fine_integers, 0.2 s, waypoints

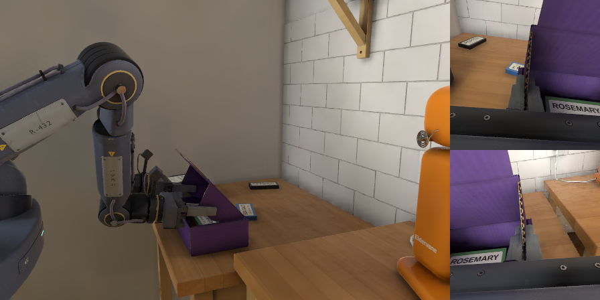R 571 -31 107, 99 1 -16, 0 -100 -3, 2. L 564 169 106, 98 6 -20, 7 -100 3, 2. Base. Camera 376 -783 403, 29 94 -19, 95 -30 -1
57104,-3104,10654,-23788,246,-20142,228,56418,16882,10570,-24119,-1062,-19763,209,0,0,0

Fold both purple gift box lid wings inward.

56941,-3185,9882,-23903,205,-20056,0,56340,16846,9857,-23930,-948,-19978,0,-12,-5,1
